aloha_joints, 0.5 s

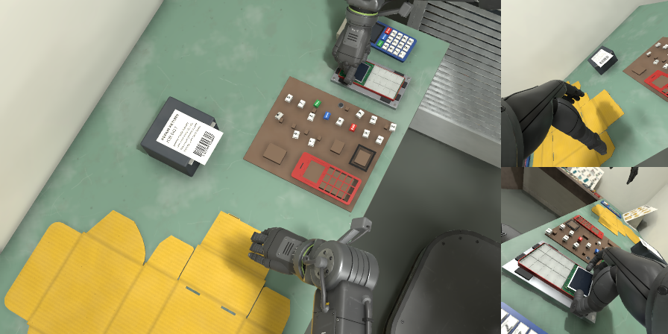R joints 72 43 -87 55 126 -77 -84, 551 -257 822, -15 6 -99, 2 100 5, 25, tips 14 14 91, 14 65 91, 5 37 56, -9 35 50, -18 34 45. L joints 120 55 -115 127 67 -69 78, 484 176 1011, 0 0 -100, -100 0 0, 81, tips 13 10 103, 18 -89 104, 3 -90 105, -11 -90 102, -24 -88 86. Torso joints 681. Camera 378 309 2010, 22 -22 -95, -88 -47 -9
[2.097, 0.952, -1.999, 2.219, 1.178, -1.206, 1.357, 1.00, 0.013, 0.010, 0.103, 0.018, -0.089, 0.104, 0.003, -0.090, 0.105, -0.011, -0.090, 0.102, -0.024, -0.088, 0.086, 1.263, 0.745, -1.517, 0.959, 2.208, -1.339, -1.468, 0.31, 0.014, 0.014, 0.091, 0.014, 0.065, 0.091, 0.005, 0.037, 0.056, -0.009, 0.035, 0.050, -0.018, 0.034, 0.045, 0.681]

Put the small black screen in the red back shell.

[2.097, 0.951, -1.999, 2.219, 1.178, -1.206, 1.357, 1.00, 0.013, 0.010, 0.103, 0.018, -0.089, 0.104, 0.003, -0.090, 0.105, -0.011, -0.090, 0.102, -0.024, -0.088, 0.086, 1.272, 0.758, -1.530, 0.991, 2.182, -1.328, -1.441, 0.12, 0.013, 0.017, 0.090, 0.014, 0.060, 0.090, 0.005, 0.038, 0.056, -0.009, 0.035, 0.050, -0.018, 0.034, 0.045, 0.681]
